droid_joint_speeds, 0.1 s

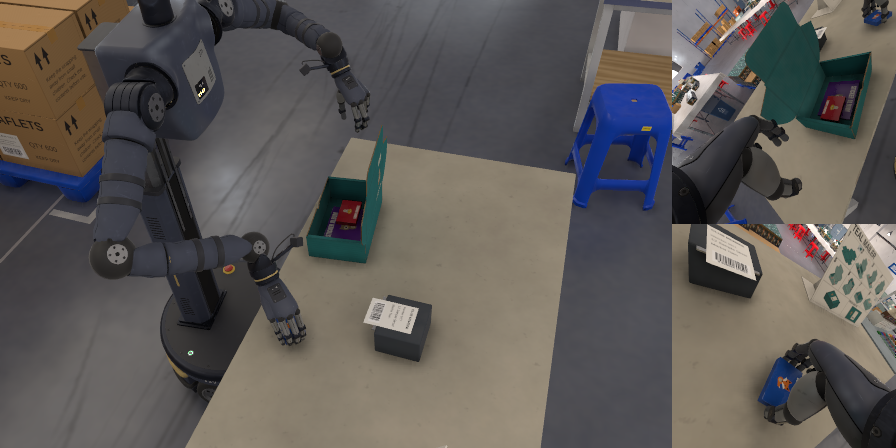R joints 5 60 -44 109 8 -72 100, 413 -395 34, 1 0 -100, 69 -72 0, 71, tips 16 5 125, 21 91 125, 4 91 125, -12 90 121, -28 88 109. L joints 22 62 -36 124 58 -60 8, 443 219 201, 0 0 -100, -77 64 0, 59, tips 15 -10 125, 24 -84 126, 7 -84 125, -10 -40 66, -21 -39 60. Torso joints 821. Base. Camera 799 -1213 1264, -20 68 -71, 97 22 -7

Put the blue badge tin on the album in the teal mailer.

[0.08, 0.45, 0.14, 0.55, 0.36, -0.07, -0.24, 0.42, 0.000, 0.000, 0.000, 0.000, 0.000, 0.000, 0.000, 0.000, 0.000, 0.000, 0.000, 0.000, 0.000, 0.000, 0.000, 0.01, 0.00, 0.00, 0.00, 0.01, -0.01, 0.00, 0.38, 0.000, 0.000, 0.000, 0.000, 0.000, 0.000, 0.000, 0.000, 0.000, 0.000, 0.000, 0.000, 0.000, 0.000, 0.000, -0.003, 0.000, 0.000, 0.00]
